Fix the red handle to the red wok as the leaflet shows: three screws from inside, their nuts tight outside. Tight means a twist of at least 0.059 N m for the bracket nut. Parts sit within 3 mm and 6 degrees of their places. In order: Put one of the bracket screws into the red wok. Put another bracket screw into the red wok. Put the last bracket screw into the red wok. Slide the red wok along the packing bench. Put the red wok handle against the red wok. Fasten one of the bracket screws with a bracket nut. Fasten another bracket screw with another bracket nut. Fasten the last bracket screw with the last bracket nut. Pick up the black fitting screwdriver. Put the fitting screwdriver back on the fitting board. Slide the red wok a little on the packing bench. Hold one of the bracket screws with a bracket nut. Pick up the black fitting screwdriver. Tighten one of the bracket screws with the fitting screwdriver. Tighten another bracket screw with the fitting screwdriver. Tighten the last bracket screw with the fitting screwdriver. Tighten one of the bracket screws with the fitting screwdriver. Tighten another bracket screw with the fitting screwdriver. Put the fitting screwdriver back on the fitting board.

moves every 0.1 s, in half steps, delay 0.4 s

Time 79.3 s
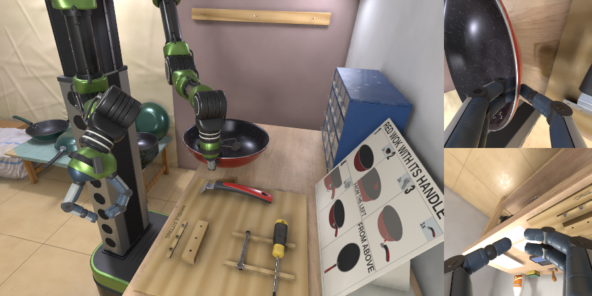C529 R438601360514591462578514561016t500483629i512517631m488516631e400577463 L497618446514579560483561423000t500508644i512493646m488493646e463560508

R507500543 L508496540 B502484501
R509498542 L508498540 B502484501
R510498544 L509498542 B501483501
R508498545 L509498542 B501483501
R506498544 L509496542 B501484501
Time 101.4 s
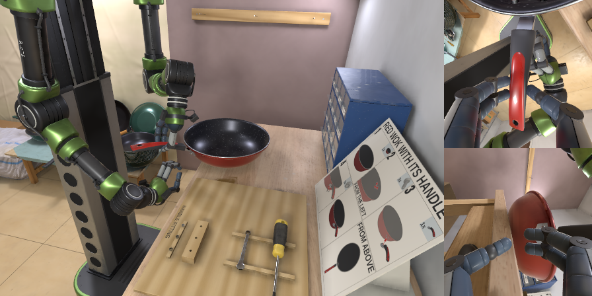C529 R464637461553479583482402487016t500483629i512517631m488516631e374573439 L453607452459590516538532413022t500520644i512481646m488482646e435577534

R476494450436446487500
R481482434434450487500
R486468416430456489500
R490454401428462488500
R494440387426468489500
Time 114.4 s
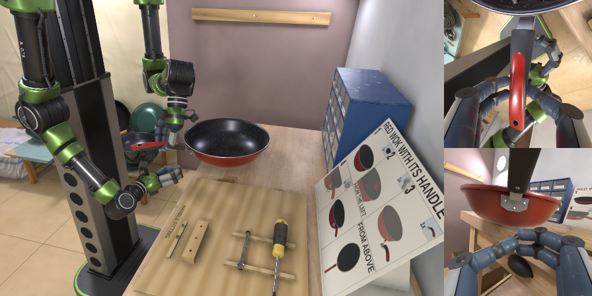C529 R466634457588480543539479410000t500492629i512508631m488504629e374574437 L453607452459590516538532413022t500520644i512481646m488482646e435577534

R507474510502500499500
R504478509
R502482508
R500486504
R500488504
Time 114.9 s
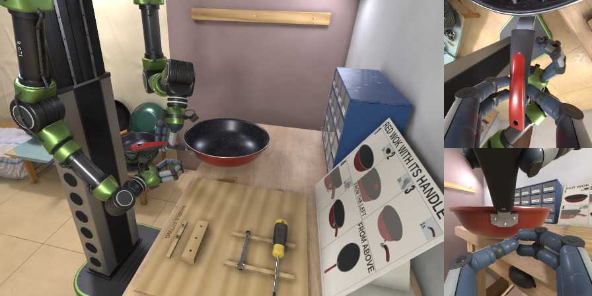C529 R467627456590476538537491407000t500492629i512508631m488504629e371573437 L453607452459590516538532413022t500520644i512481646m488482646e435577534

R502488504
R502488504
hold
hold
R498498501
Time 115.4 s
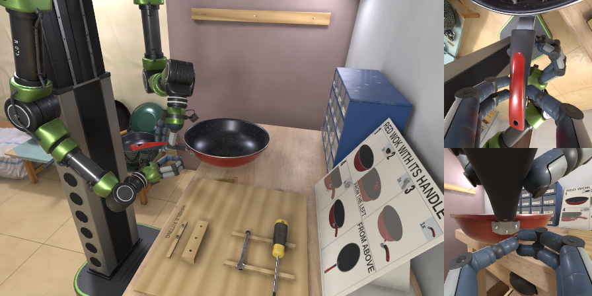C529 R468624457589476538537491407000t500492629i512508631m488504629e369572437 L453607452459590516538532413022t500520644i512481646m488482646e435577534

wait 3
L500500500t500483494i500516494m500515495
Lt500494498i500506498m500505498
Lt500501500i500499500m500499500
L499500503t500502500i500498500m500498500
Rt500502499i500495497 Lt500503500i500497500m500497500
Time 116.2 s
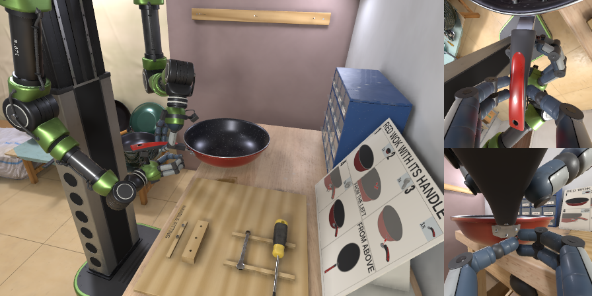C529 R468622457589476538537491407000t500492629i512508631m488504629e368572437 L453607452459590516538532413022t500520644i512481646m488482646e435577534

Lt500504500i500496500m500496500
Lt500512500i500489500m500488500
Lt500509500
Li500492500m500491500
hold
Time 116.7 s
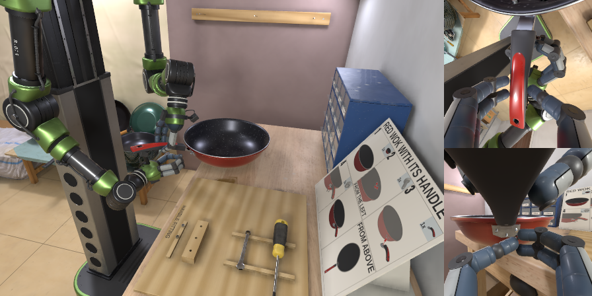C529 R468622457589476538537491407000t500492629i512508631m488504629e368572437 L453607452459590516538532414028t500524645i512478646m488479646e435577534

hold
hold
Lt500501500
L500500500
hold
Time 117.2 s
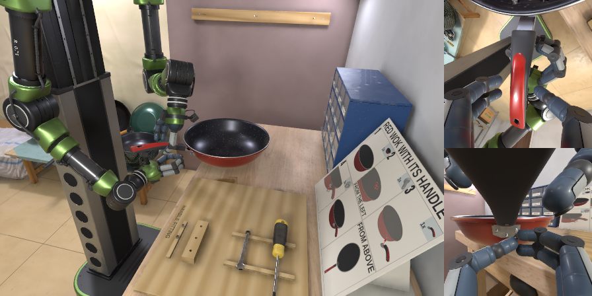C529 R468622457589476538537491407000t500491630i512507630m488504629e368572437 L453607453459590516538532414048t500533645i512468646m488468646e435577534

Rt500503498i500497499
L498496501
L498478501
L498456501500498500500
L499436503500496500500
L499426503500496500500
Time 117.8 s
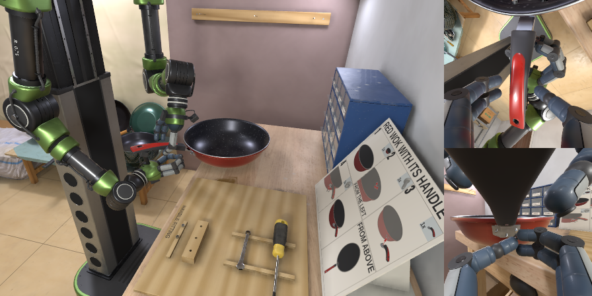C529 R468622457589476538537491407000t500491630i512507630m488504629e368572437 L453607452459590516538532414050t500534645i512467646m488467646e435577534

L499424503500496500500
L500430500500496500500
L498452501
hold
L498490501
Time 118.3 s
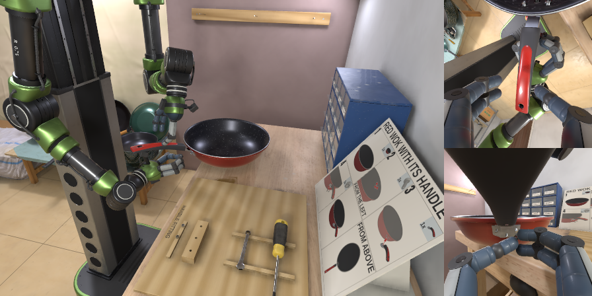C529 R468622457589476538537491407000t500492629i512507630m488504629e368572437 L453597453459590515540532414050t500534645i512467646m488467646e436577531

hold
hold
hold
Lt500502501i500498501m500498501
Lt500512504i500488503m500488503
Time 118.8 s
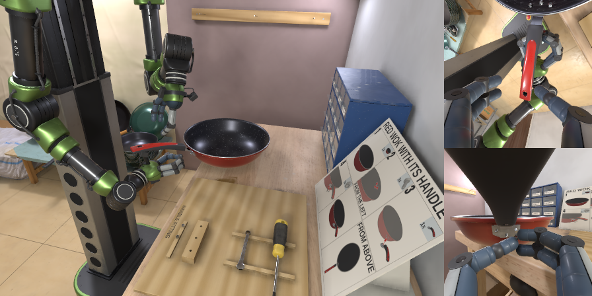C529 R468622457589476538537491407000t500492629i512507630m488504629e368572437 L453589452459590514541532415050t500534645i512467646m488467646e438577527

Lt500527504i500473503m500473503
Lt500534501i500469501m500469501
Lt500526498i500470497m500470497
Lt500518496
hold
Li500496499
hold
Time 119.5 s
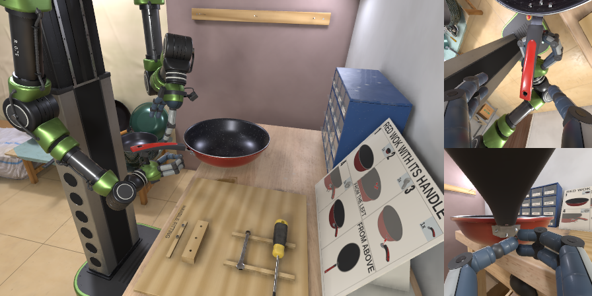C529 R468622457589476538537491407000t500492629i512507630m488504629e368572437 L453589452459590514541532415106t500563649i512440650m488440650e438577527

L499496503t500492500i500509500m500509500
L499490503t500488500i500512500m500512500
L501488497497494499500t500488500i500511500m500512500
L503492492491484495500t500489500i500511500m500511500
L509498482484470490500t500489500i500511500m500511500
L514504473475458485500t500489500i500511500m500511500
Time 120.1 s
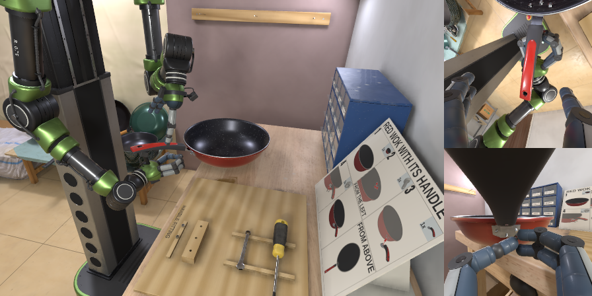C529 R468622457589476538537491407000t500492629i512507630m488504629e368572437 L453589452459590514541532415126t500574646i512428647m488428647e438577527

L526506465467446483500t500489500i500511500m500511500
L537506458459438480500t500489498i500511497m500511496
L553506454453434476500t500489494i500511493m500512492
L568506452448434474500t500488488i500512487m500513486
L577504452442438472500t500488485i500512486m500512487
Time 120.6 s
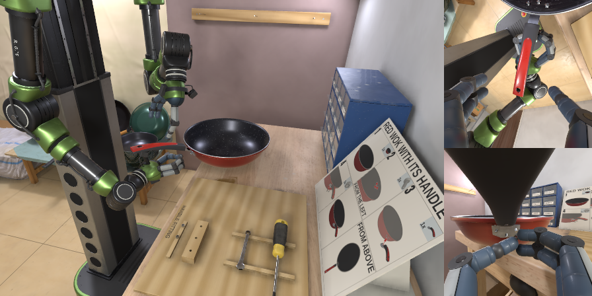C529 R468622457589476538537491407000t500492629i512507630m488504629e368572437 L454588450462592502554524419091t500555646i512447647m488447647e437577530

L584502453437446470500t500489489i500511490m500511491
L584500457434456470500t500489494i500511495m500510496
L577498461434468470500t500489498i500510499m500511499
L561496466437482470500t500487500i500512500m500512500
L543498470440498471500t500488500i500512500m500511500
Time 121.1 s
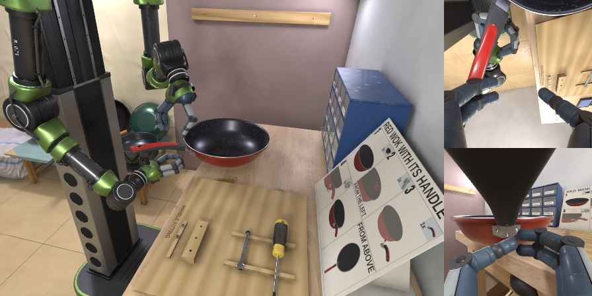C529 R468622457589476538537491407000t500492629i512507630m488504629e368572437 L464590440481592465583496445057t500539638i512464638m488465637e432576544

L522504476448512474500t500498499i500502499m500502499
L505512482456526477500t500492495i500506497m500506497
L498514492464532480500t500498499i500502500m500501500
L502510499468534480500t500491496i500507498m500506498
Rt500504497i500498499 L513492509466532476500t500489494i500509496m500509496
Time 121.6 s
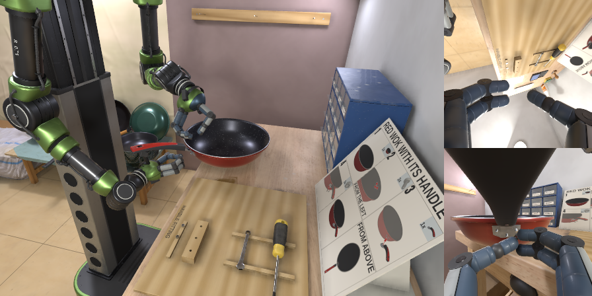C529 R468622457589476538537491407000t500492629i512507630m488504629e368572437 L482588430513565425589459479020t500519630i512482631m488483631e427574555

L526472516465530473500t500501501i500500501m500500501
L532458525464532475500t500498501i500503500m500503500
L529458533470538483500t500506505i500496503m500496503
L521470543483546493500
L516488557500552504500t500504503
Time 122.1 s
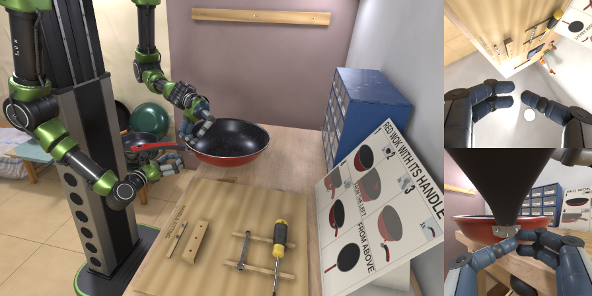C529 R468622457589476538537491407000t500492629i512508630m488504629e368572437 L483590428504541409576440476004t500510625i512489628m488489628e421573556

L515510573518554518500m500498501
Rt500502499i500496498 L520532588534552530500
L524546600549548543500
L524552606557540550500
L524550604563532556500
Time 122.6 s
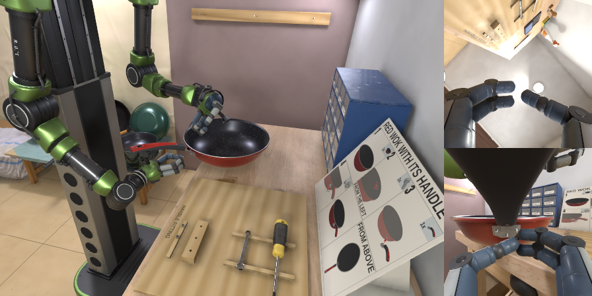C529 R468622457589476538537491407000t500493628i512509631m488504629e368572437 L488582433485524404563427472008t500513628i512488630m488488630e418574545

L519546600564524560500
L516540588564518558500
L511534577559514558500
L507526561551512551500
L502518546542510542500
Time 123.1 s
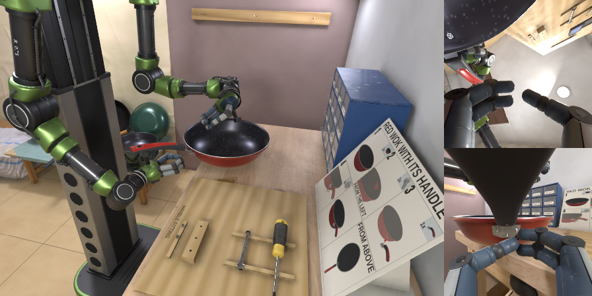C529 R468622457589476538537491407000t500492628i512508631m488504629e368572437 L491591454445539426563461433010t500514630i512487630m488487630e429577534

L495520527528508526500
L484530508
L472540493504504503500
L466548485498504496500
L464550482496504495500
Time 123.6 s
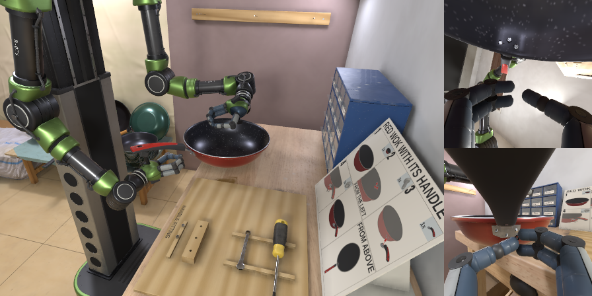C529 R468622457589476538537491407000t500492628i512508631m488504629e368572437 L493598469425538446561510422010t500514630i512487630m488487630e441577530

L464550480494504496500
L464550482494502496500
L466552481493502495500
L471542485
Rt500502499i500495497 L480526492
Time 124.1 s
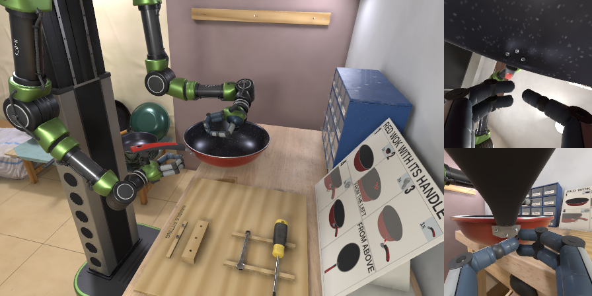C529 R468622457589476538537491407000t500492628i512508631m488504629e368572437 L489606469420536452557521420010t500514630i512487630m488487630e440577530

L489512496
hold
hold
hold
hold
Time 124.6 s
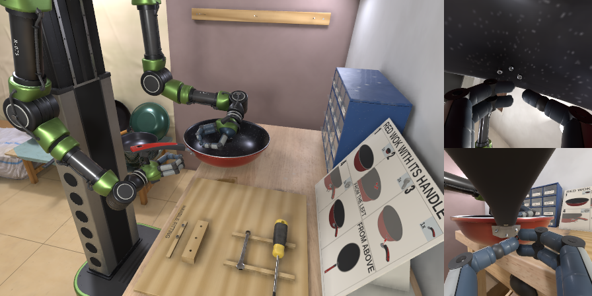C529 R468622457589476538537491407000t500492629i512508631m488504629e368572437 L483615466420536452556516419010t500514630i512487630m488487630e436577531

hold
L500498500
L499498498
hold
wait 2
L497502499515492508500
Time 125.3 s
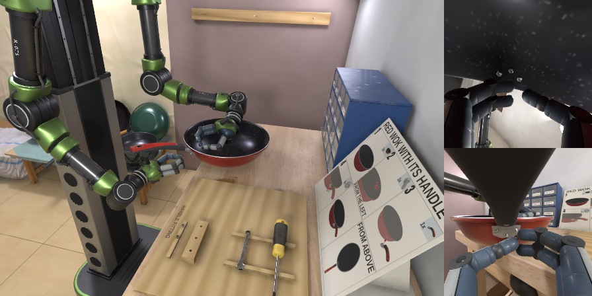C529 R468622457589476538537491407000t500492629i512508631m488504629e368572437 L482616466420537452556516419010t500514630i512487630m488487630e436577531

L496502497531482518500
L496504497544474527500
L496504497548472530500
L494504496551470531500
L494504496551470531500
L494504496551470531500
